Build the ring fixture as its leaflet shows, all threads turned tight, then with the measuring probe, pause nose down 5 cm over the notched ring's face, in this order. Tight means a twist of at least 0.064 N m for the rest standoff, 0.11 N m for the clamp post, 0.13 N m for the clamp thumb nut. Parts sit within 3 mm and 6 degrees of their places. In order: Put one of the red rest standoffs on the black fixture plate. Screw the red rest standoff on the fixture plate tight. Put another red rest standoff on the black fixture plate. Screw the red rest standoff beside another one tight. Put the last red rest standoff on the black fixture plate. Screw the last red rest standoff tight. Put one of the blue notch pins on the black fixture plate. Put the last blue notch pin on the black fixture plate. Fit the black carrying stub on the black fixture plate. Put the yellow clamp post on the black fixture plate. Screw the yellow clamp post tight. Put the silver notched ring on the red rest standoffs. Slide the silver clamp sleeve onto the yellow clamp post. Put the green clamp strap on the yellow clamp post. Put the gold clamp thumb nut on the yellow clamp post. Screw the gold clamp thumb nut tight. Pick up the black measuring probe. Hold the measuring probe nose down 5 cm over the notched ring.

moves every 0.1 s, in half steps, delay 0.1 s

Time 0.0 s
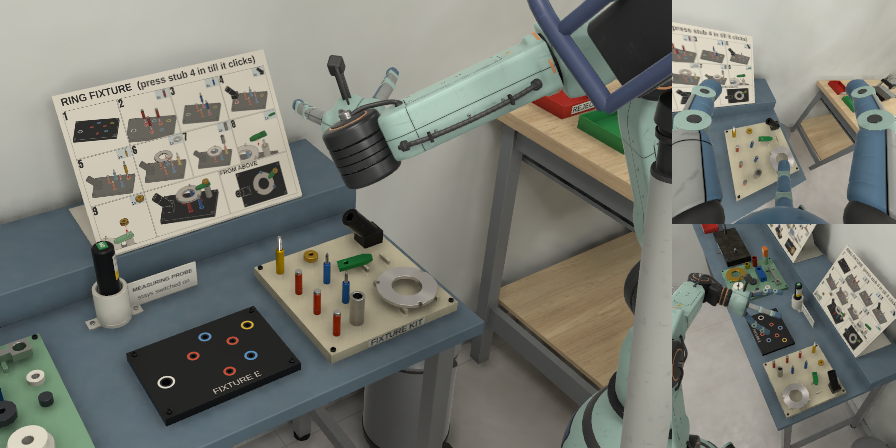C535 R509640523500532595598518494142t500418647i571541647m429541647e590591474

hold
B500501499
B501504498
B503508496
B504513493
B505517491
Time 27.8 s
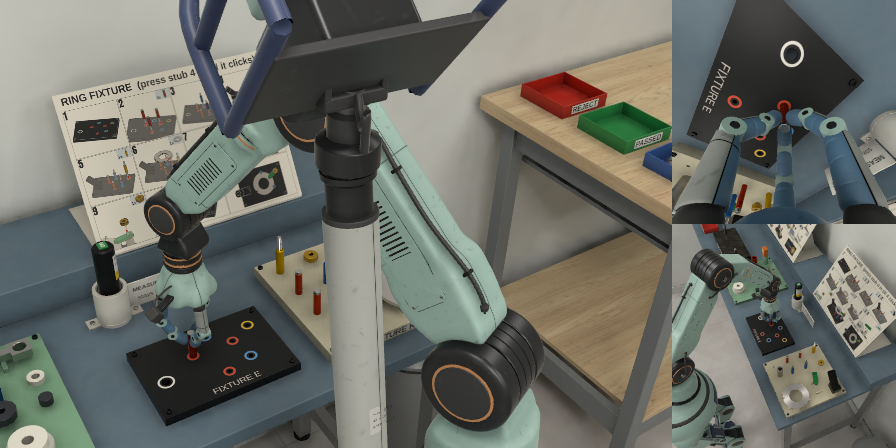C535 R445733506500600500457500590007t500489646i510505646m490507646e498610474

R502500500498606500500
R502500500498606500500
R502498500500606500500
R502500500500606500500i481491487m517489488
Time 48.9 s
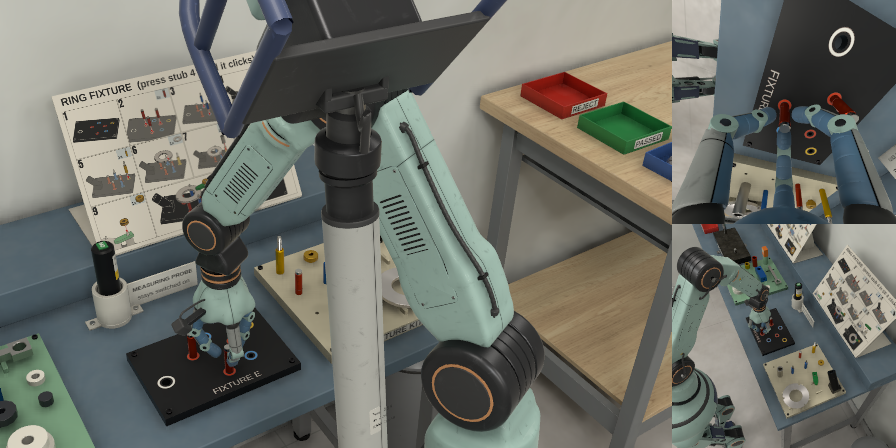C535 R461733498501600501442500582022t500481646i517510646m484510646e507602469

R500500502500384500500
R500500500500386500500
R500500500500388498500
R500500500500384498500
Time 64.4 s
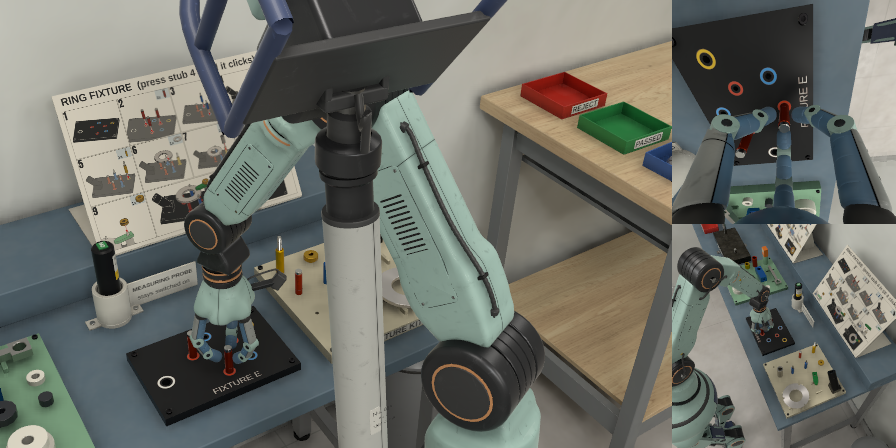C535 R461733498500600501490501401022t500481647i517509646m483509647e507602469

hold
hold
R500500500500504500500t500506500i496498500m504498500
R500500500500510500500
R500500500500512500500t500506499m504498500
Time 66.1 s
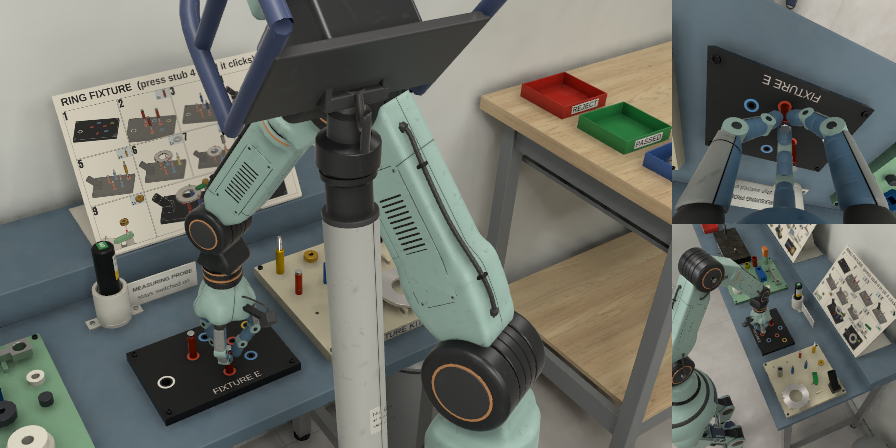C535 R461733498501600500402501482006t500490646i510506646m491506646e507602470

R498498500500614500500
R498498500500612500500
R500498502502610500500
R500498502502610500500
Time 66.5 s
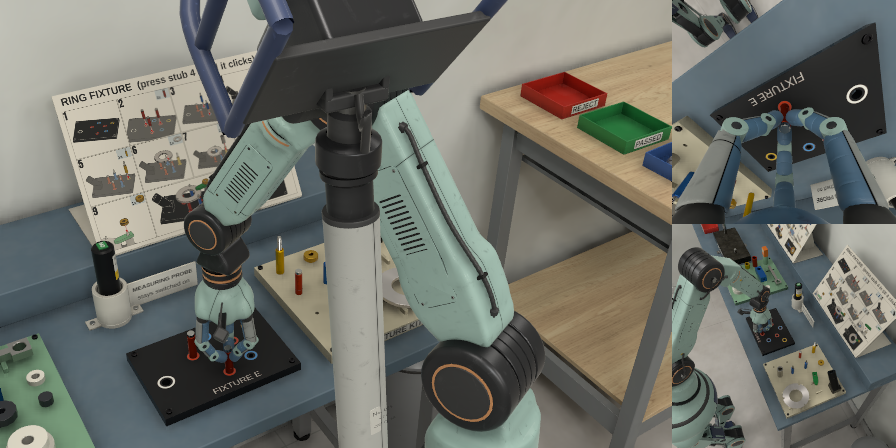C535 R461733498501600500422501563006t500490646i510505646m491506646e507602469

R500498502500612502500
R500498502500612502500
R500498502500612500500
R500498502500612500500
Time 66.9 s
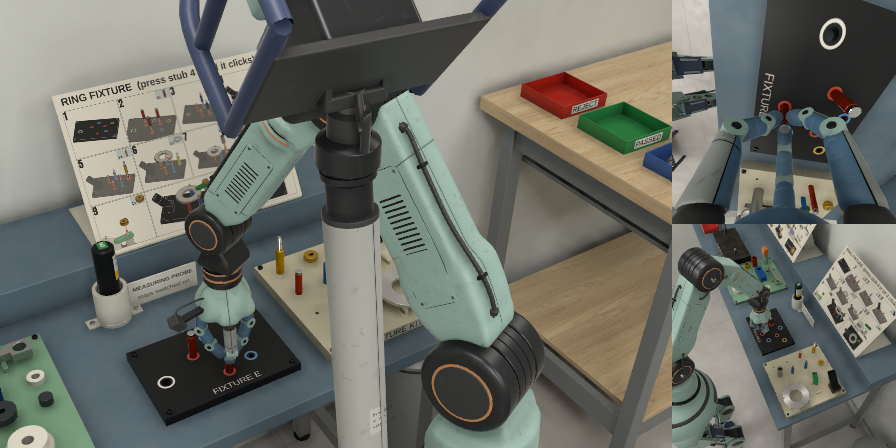C535 R461733498500600500495500600006t500490646i510505646m491506646e507602470

R500498502500610500500
R502498502500600500500
R502498502502590500500t500525484m528480475
R502498502502580500500
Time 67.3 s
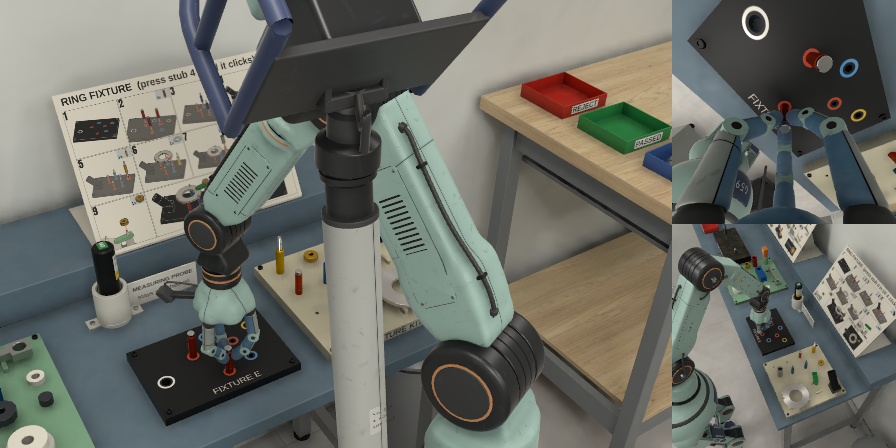C535 R461733498500600500568500574006t500490646i511505646m491507646e507602469

R502498502500572500500
R502498502500564500500i469486476m527479475
R502498502500560500500
R502498502500556500500i468489476m525477475
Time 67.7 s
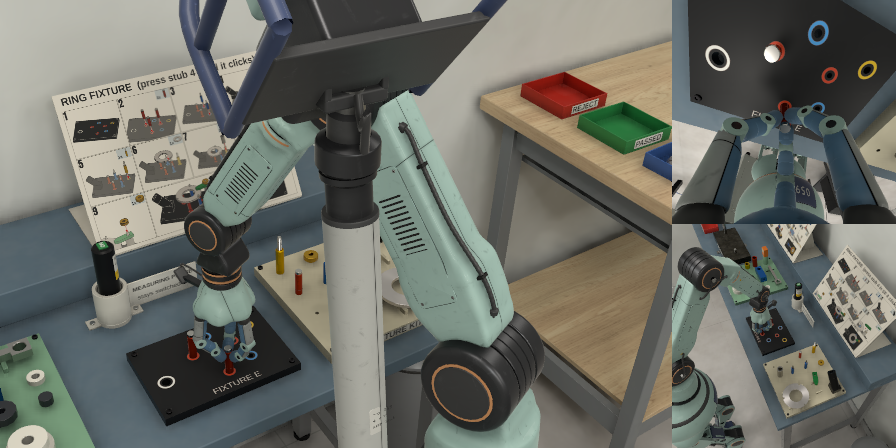C535 R460733497500600500595500530006t500490646i512502646m492508646e507602469

R501498504500554500500
R501498504500550500500i466492475m523475475
R501498504500546498500
R504498503500540498500t501525484i465494476m522473476
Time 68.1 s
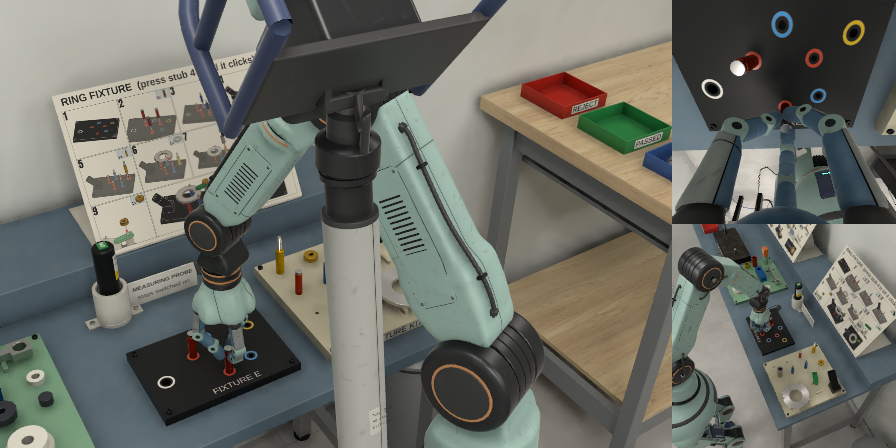C535 R460733497500600500600500491006t500490646i513500645m494509645e507603470

R504498503500534500500
R504498503500520500500t501525483i465496476m520471475
Rt501525483i466497477m520469475
Rt501525483i466498477m520469474
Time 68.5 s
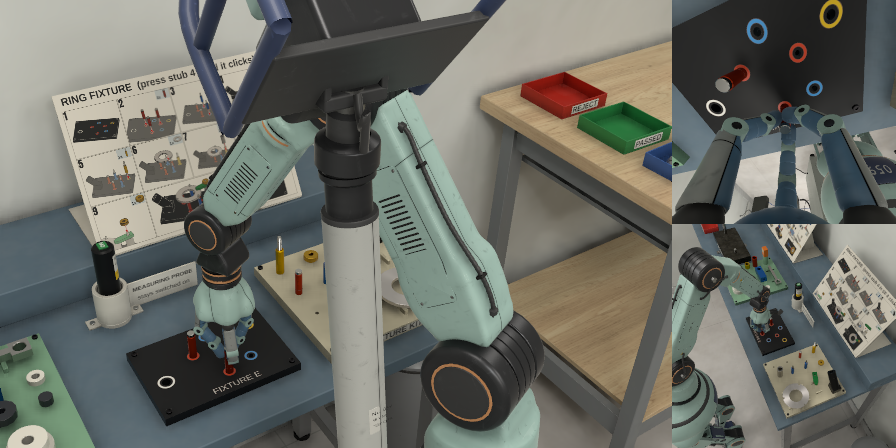C535 R460733498500600500596500471006t500490646i511499645m494510646e507603470

Rt501525483i466499478m520468474
Rt502525484m520467474
Rt502525484i466500478
R502496500t501520488i473497483m518473480
R502484500t500507496i491499496m507492495
R504468503502494500500t500499500i501500500m499501500
R508438511504468503500t500497500i503502500m498501500
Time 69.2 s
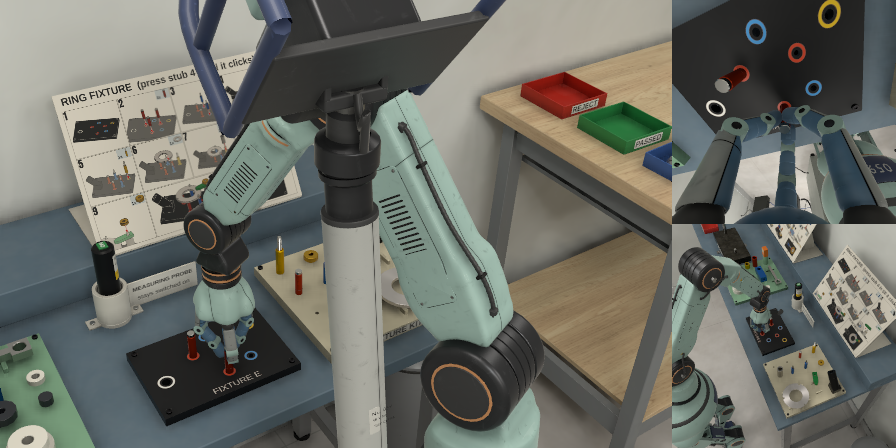C535 R460733498500600500596500471007t500489647i511500645m493510646e507602469

R515420522506440503500t500496499i505502500m497502499
R528430546510418503500t500491500i507507501m492502500
R537448568514404504500i505507501m492500500
R545464581514398502500i503507501m493499500
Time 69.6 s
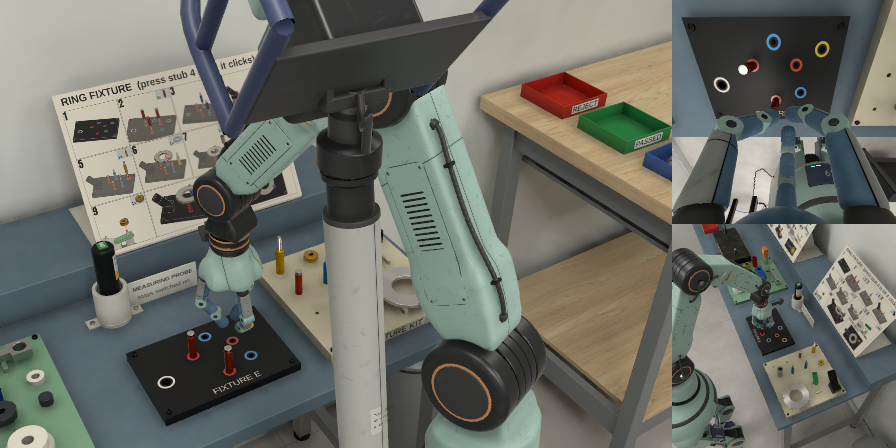C535 R465717506496600505598503521019t500482646i516504645m487512646e520595464

R548478586514398498500
R548490588513396494500
R548498590508396489500m499499501
R545506591502396486500
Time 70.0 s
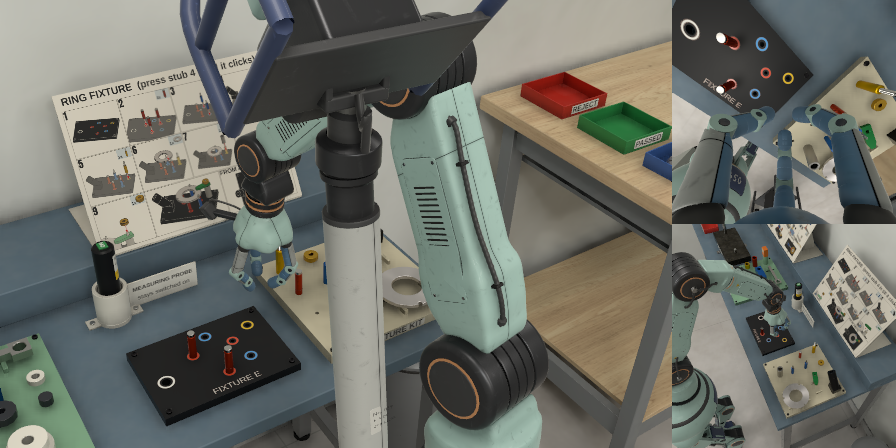C535 R475713525492599509555497584025t500479647i518510646m482511646e523596469

R546518590498396486500
R541538581496398485500
R535554568496402487500
R524566546497428492500
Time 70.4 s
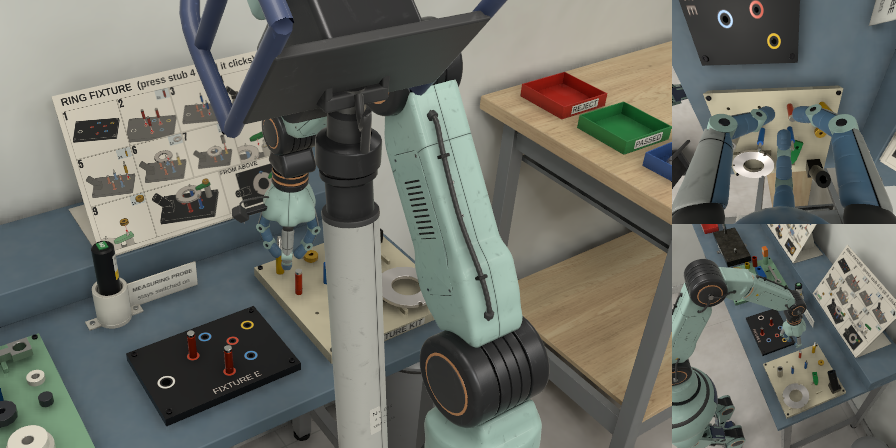C535 R485719543498600502480498598025t500479647i518510646m482510647e520604484

R511564522499458496500
R503550507500480498500
R500532500
R500516498
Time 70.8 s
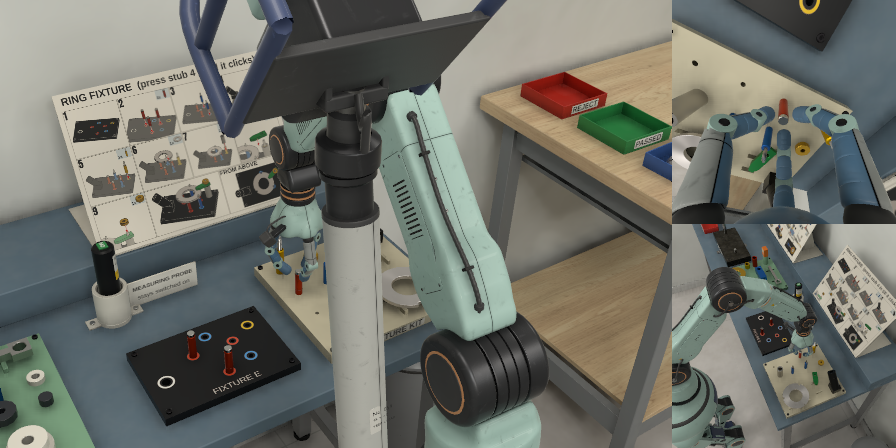C535 R487731548501600500453500588025t500479647i518510646m482510647e517610491

hold
hold
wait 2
R500500498t500505500i497498501m505497500
R499498496
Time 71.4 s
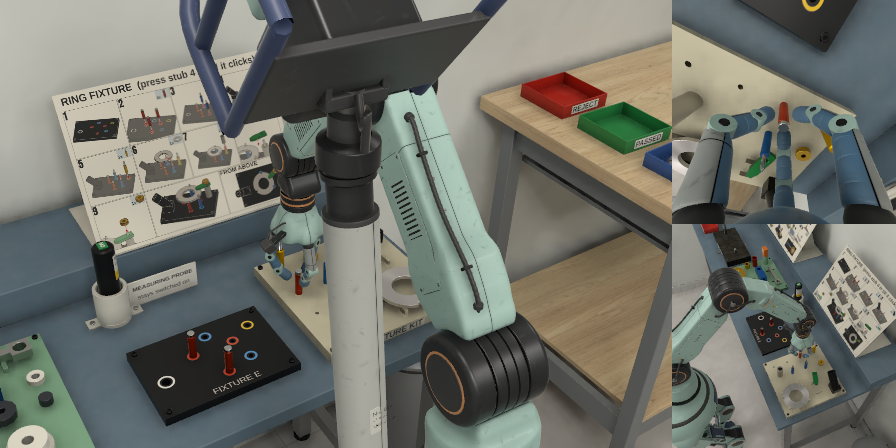C535 R488732547500600500453500588025t500479647i518510646m482510647e517610491

Rt500505500i496498500m505497499
R500500500t500505500i495497500m505497500
Rt500505500i495498500m505497500
Rt500505500i495498500m505497500
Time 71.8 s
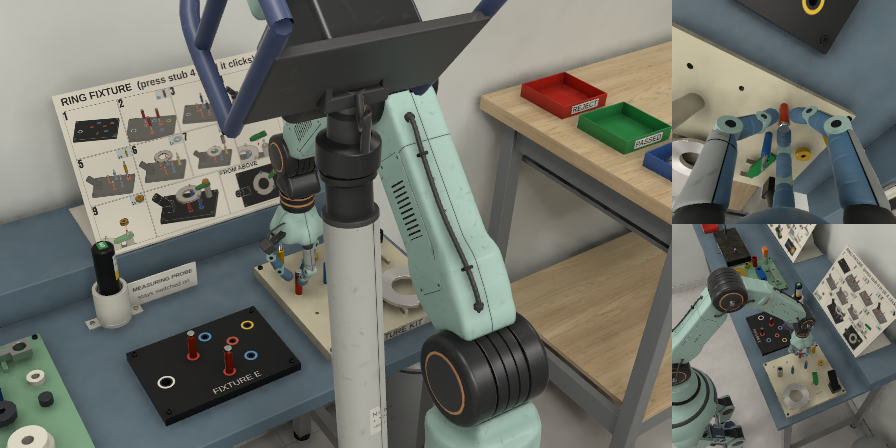C535 R487732547501600500453500588012t500486647i513507647m488507647e517610491

Rt500501500i498499499m502499499
Rt500506496i491495494m509495494
Rt500512493i484490489m517490489
R500498500t500516490i479488486m521488485
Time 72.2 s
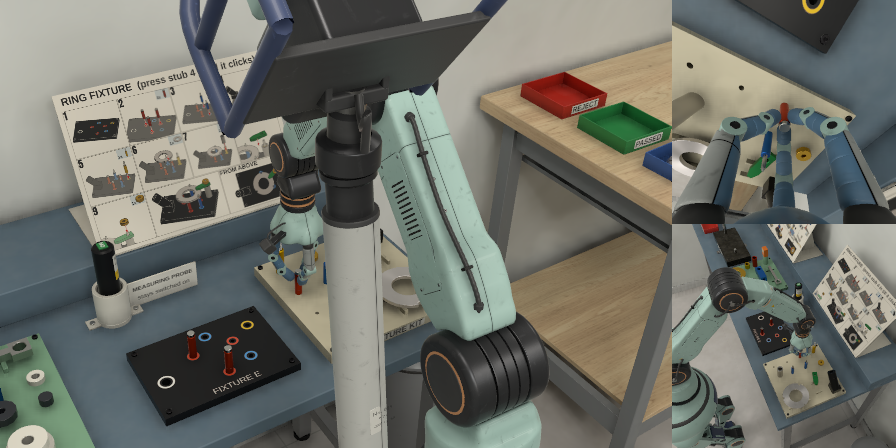C535 R487732547500600500453500588009t500488646i511506646m490506647e517610491

R500488500t500515491i480489487m520489486
R498476498500496500500t500515492
R493468491500478500500t500510495i485493492m513491492
R486466484500454500500m512491492
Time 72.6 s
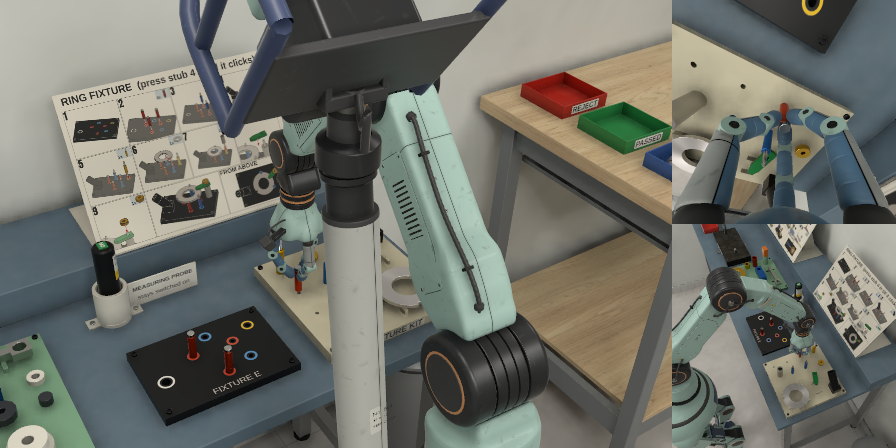C535 R487728546500600500450500587007t500489646i511505646m491506646e518608488

R479472475500426500500
R472480470500404500500t500511494i484493491m514490491
R470488467498394500500t500513493i482492489m516489489
R470490467498392500500t500514493i480491488m517488488
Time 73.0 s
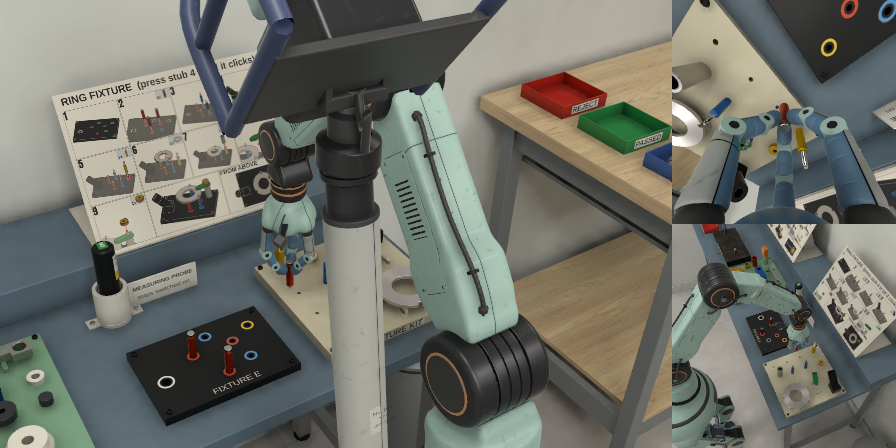C535 R482723541500600501410500544007t500489646i511505646m491506646e517605483

R471494465500392500500t500515492i479490487m518488487
R469496465500394500500
R469496465500392500500i480490487
R471498465500392500500
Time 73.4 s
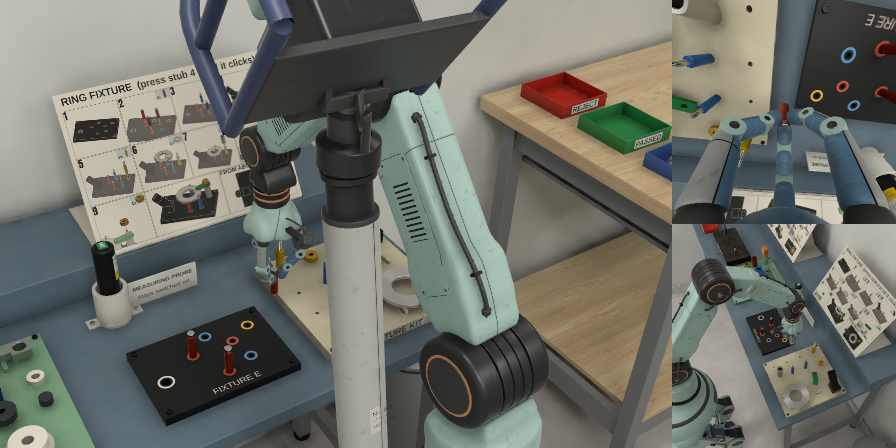C535 R475722533500600500407501464007t500489646i511505646m491506646e515603479

R471500465500394500500
R469500465498392500500
R469502465498390500500
R469504465500392502500
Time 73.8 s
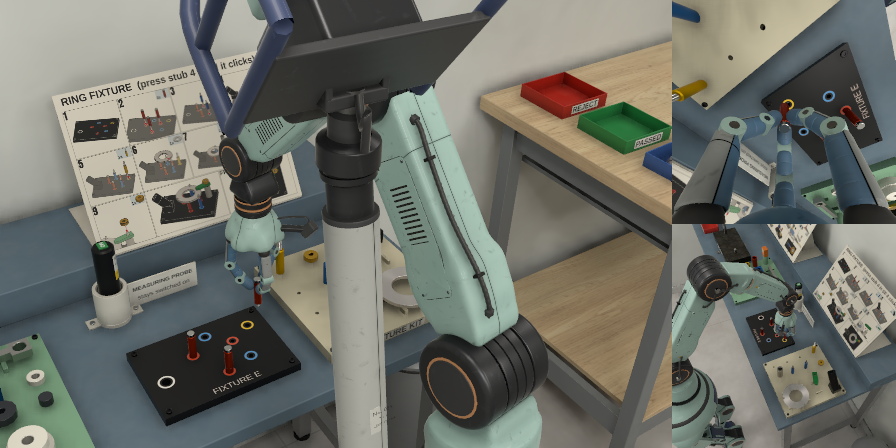C535 R469722526501600500463500407007t500489646i511505646m491506646e513603477

R471506465500392502500
R473508466500396500500
R474518468500414500500
R477526474500436500500
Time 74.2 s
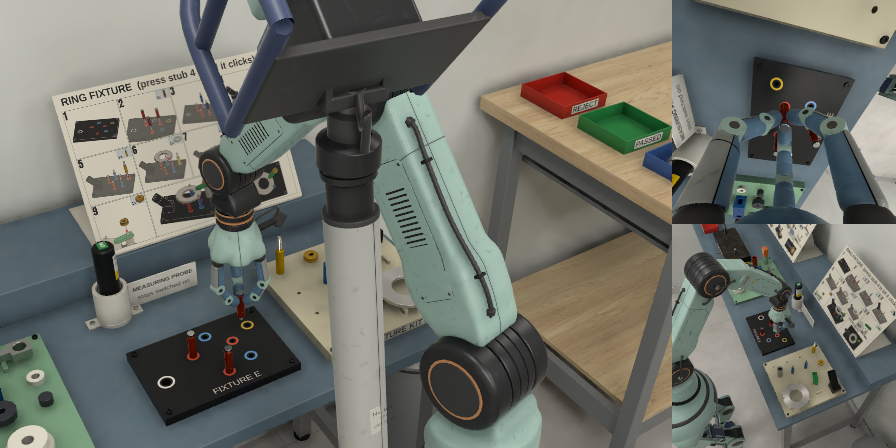C535 R462723518501600500540500408007t500489646i511505646m491506646e510603475

R488528488500466500500
R497528495i480491487m518487487
R500516500500500502500t500512494i482493490m515488490
R500504500t500510495i485494492m512490492
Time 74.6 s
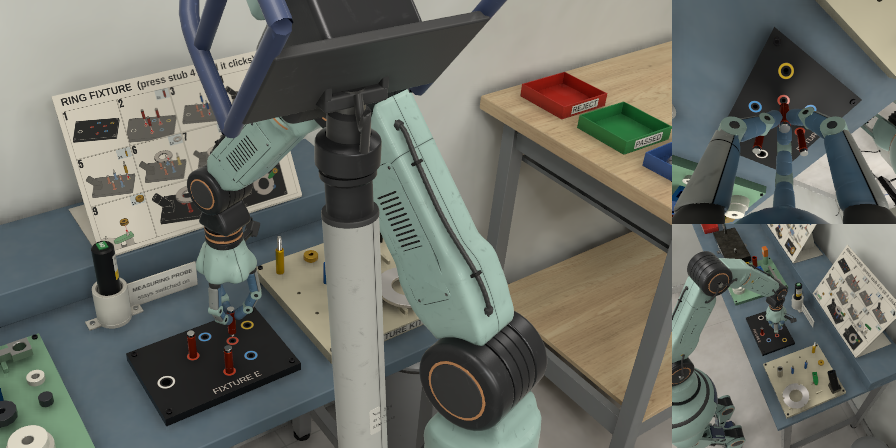C535 R460729516501600500559500419007t500489646i511505646m491506646e507605476

hold
hold
hold
R500504500
R500506502
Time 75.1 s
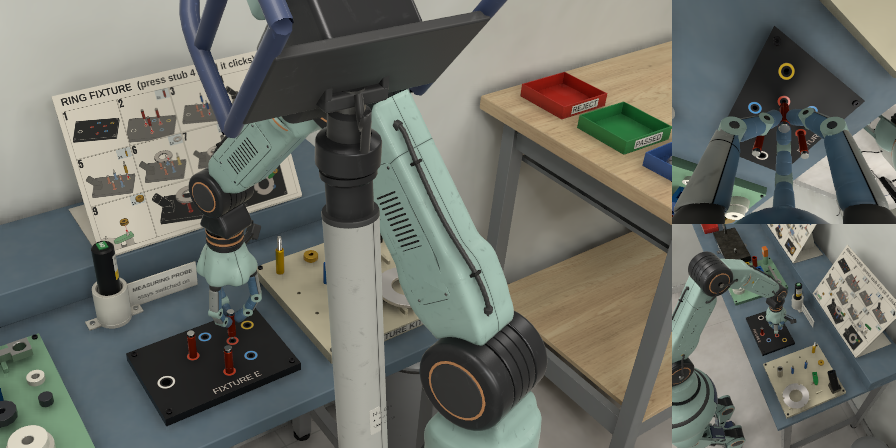C535 R460730516500600500559500419007t500488646i511506646m490505646e507605476

R500506502500500498500
R500506500
R500508500
R500510500
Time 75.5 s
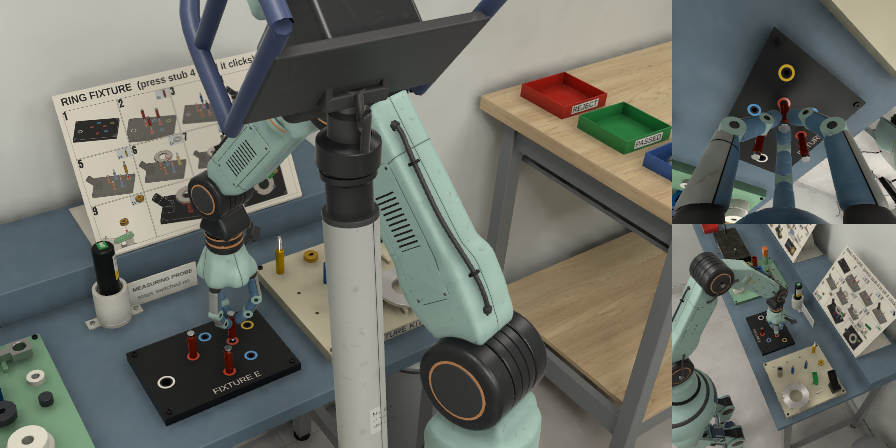C535 R460731516501600500559500419007t500488646i511506646m490505646e506606477

R500510500
R500508500
Rt500512494m513490491
Rt500513493i483492490m515489490
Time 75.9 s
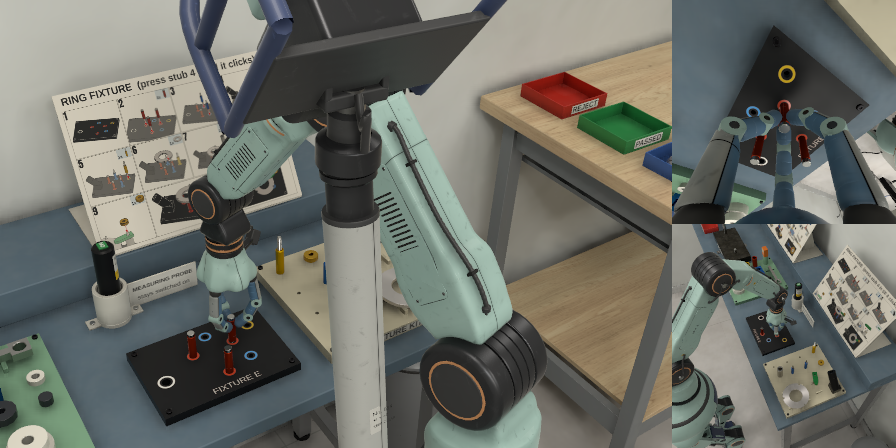C535 R460733516501600500559500419007t500489646i511506646m490505646e505607477

Rt500515492i481491488m517488488
Rt500515491i480491487m518487487
R500504500500504500500
R500504500500526500500i480491488
R500504500500554500500
R500504500500582500500
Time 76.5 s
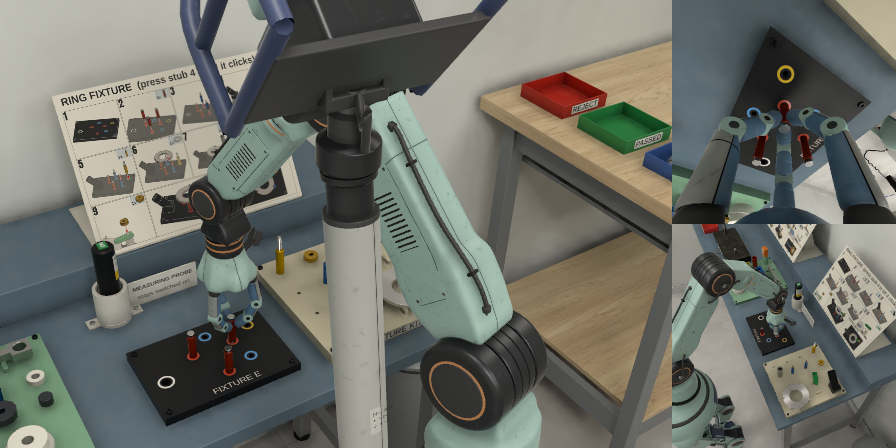C535 R460733516501600500547500412007t500489646i511506646m490505646e505607477

R500504500500600500500
R500504500500608500500
R500504500500610500500
R502502500498610500500
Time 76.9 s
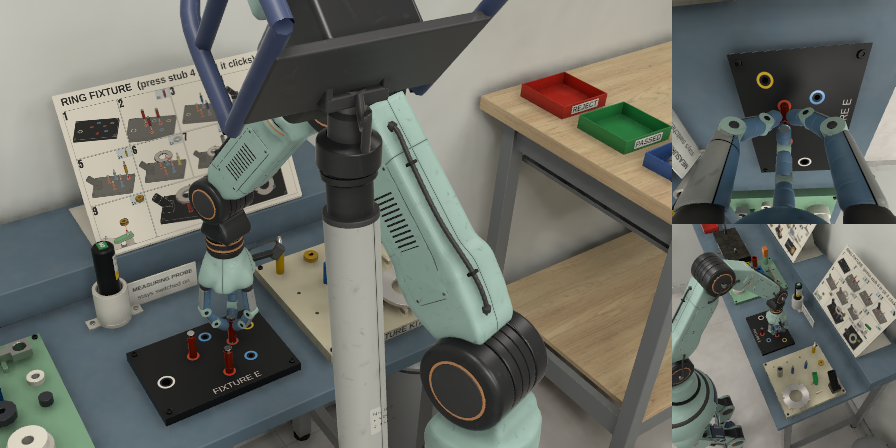C535 R460733516500600500475501403007t500489646i511506646m490505646e506607477

R502502500498608500500
R500504500500608500500
R500502500500608500500
R502502500500608500500
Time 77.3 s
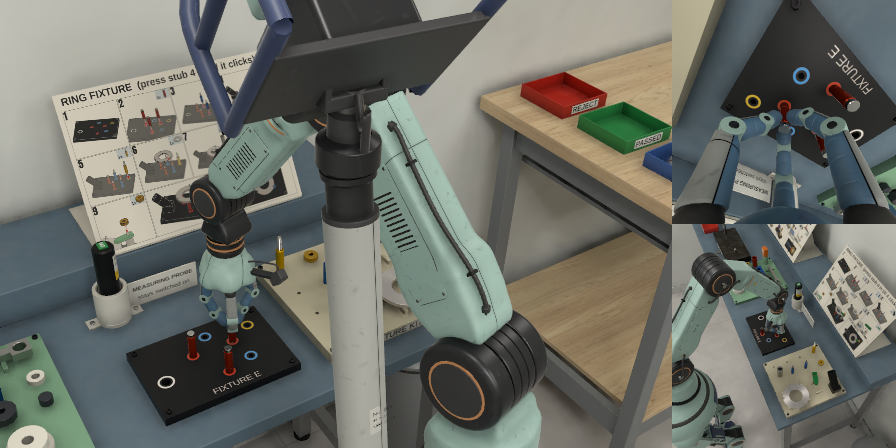C535 R460733516500600500413500452007t500489646i511506646m490505646e506607478

R502504500500610500500
R500502500500608500500
R502502500498606500500
R502502500498606500500
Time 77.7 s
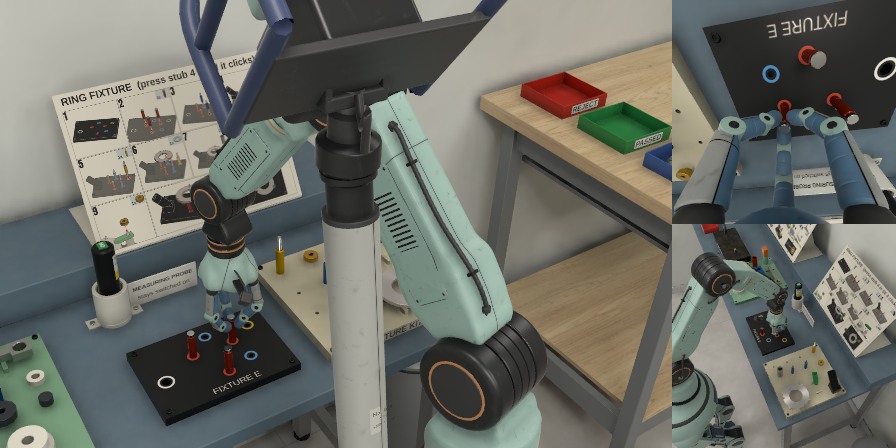C535 R460733516500600500405500531007t500489646i511506646m490505646e506607478

R500502500500606500500
R500502500500606500500
R502502500500606500500
R502502500500608500500
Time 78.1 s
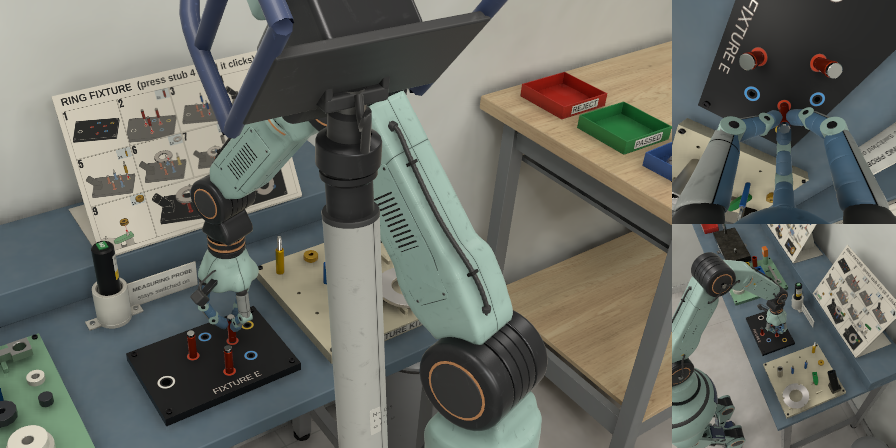C535 R460733516500600500457500590007t500489646i511506646m491505646e506607477

R500502498500606500500
R500502498500608500500
R500502500500608500500
R500502500500608500500
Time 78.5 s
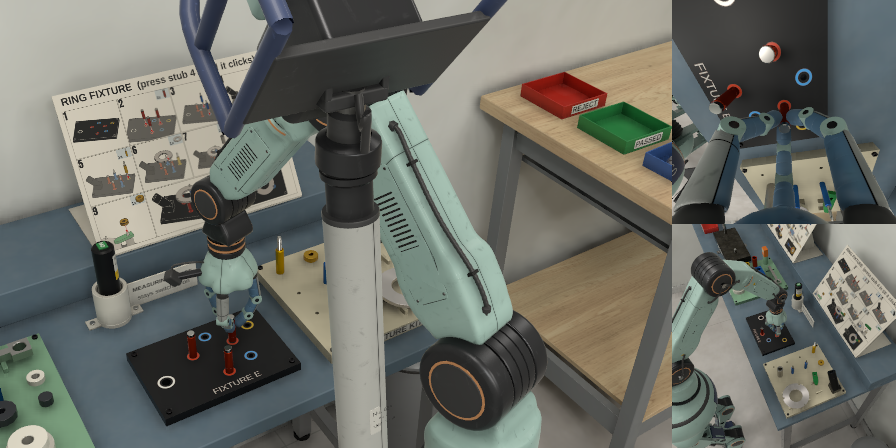C535 R460733516500600500537500593007t500489646i511505646m491505646e506607477

R500502500500608500500
R500502500500608500500
R500502500500608500500
R500502500500608500500
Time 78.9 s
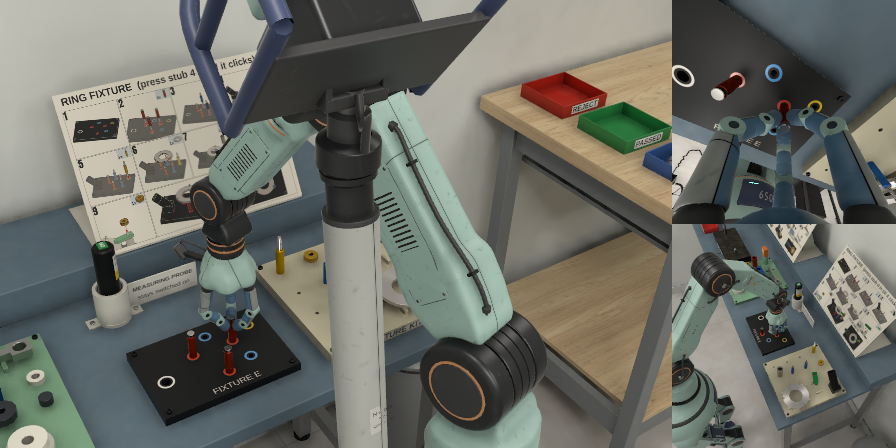C535 R460733516500600501593500538007t500489646i511505646m490505646e506607477

R500502500500604500500
R500502500500590500500
R500502500500570500500
R500502500500540500500
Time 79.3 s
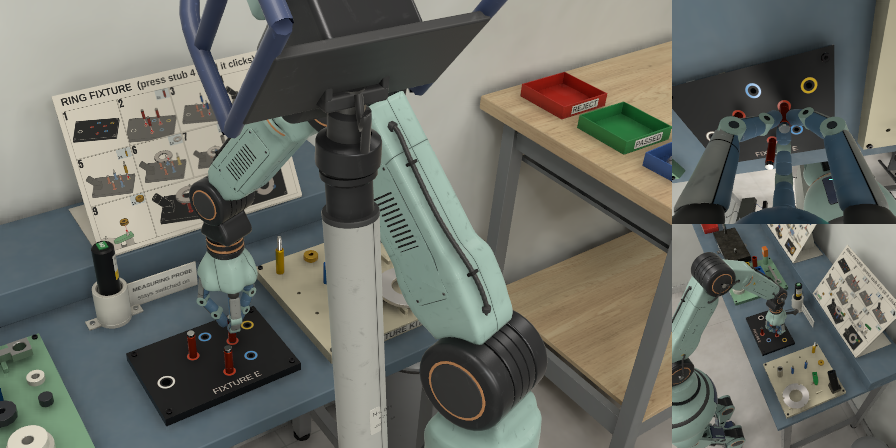C535 R460733516500600501594500467007t500489646i511505646m490505646e506607477

hold
hold
R500502500500494500500t500511494i485493491m514490491
R500502500500484500500t500504498i495497497m505496497
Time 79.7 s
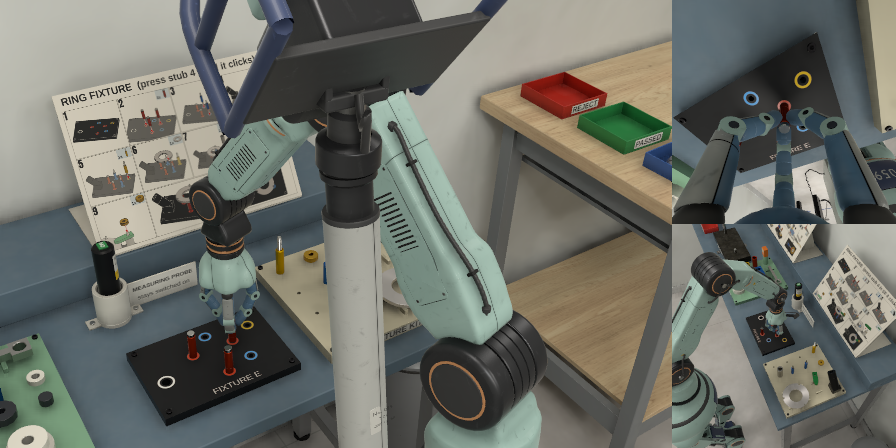C535 R460733516500600501590500457007t500489646i511506646m490505646e506607477

R500502500500464500500t500499500i501500500m499500500
R500502498500440500500t500497500i503501500m497502500
R502502498500414500500t500495500i504502500m496503500
R502500500500394500500t500494500i504503500m494504500
